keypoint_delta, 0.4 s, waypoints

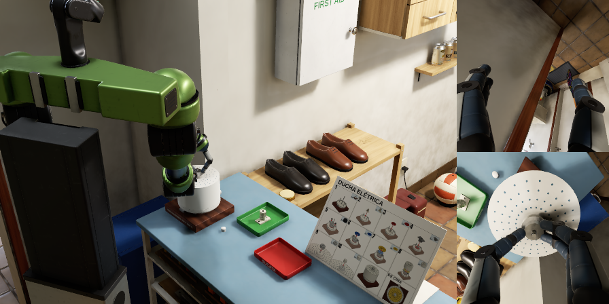R -137 1066 1762, 0 100 0, -99 0 12, 23, tips 0 -20 145, 12 19 146, -12 19 146. L -855 1017 1924, -21 88 43, -37 33 -87, 126, tips 0 75 145, 12 -74 147, -12 -74 147. Base. Camera 2129, -1 49 87, 100 2 0

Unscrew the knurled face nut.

R499500501482500517517499483t500514495i500489497m500488496 L500500500500500499500500499
